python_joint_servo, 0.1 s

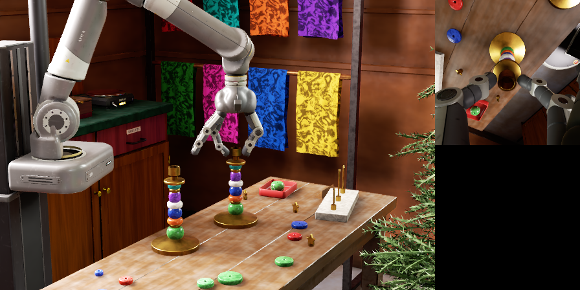R joints -24 15 -13 108 -15 68 159, 535 110 213, 0 0 -100, -98 -22 0, 33, tips 0 -29 176, 30 110 168, 0 27 178, -30 109 169. Torso joints 733. Camera 934 -1740 669, -23 95 -23, 97 24 0
arm.servo_j([-0.423, 0.253, -0.222, 1.882, -0.263, 1.188, 2.772])
arm.gripper.move(0.033)
arm.move_thumb(0.000, -0.029, 0.176)
arm.move_index(0.030, 0.110, 0.168)
arm.move_middle(0.000, 0.027, 0.178)
arm.move_ring(-0.030, 0.109, 0.169)
torso.move(0.733)

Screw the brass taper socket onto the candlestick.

arm.servo_j([-0.384, 0.250, -0.180, 1.881, -0.276, 1.189, 2.471])
arm.gripper.move(0.034)
arm.move_thumb(0.000, -0.029, 0.175)
arm.move_index(0.030, 0.123, 0.159)
arm.move_ring(-0.030, 0.122, 0.159)
